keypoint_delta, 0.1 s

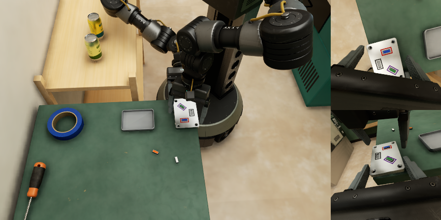R 75 802 558, 7 31 -95, -100 0 -7, 80. L 76 779 487, -9 94 -32, -92 4 39, 100. Camera 816, 1 84 54, 100 -1 0

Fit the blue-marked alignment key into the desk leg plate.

R500500500486500500514499501 L495500512504497472517500512
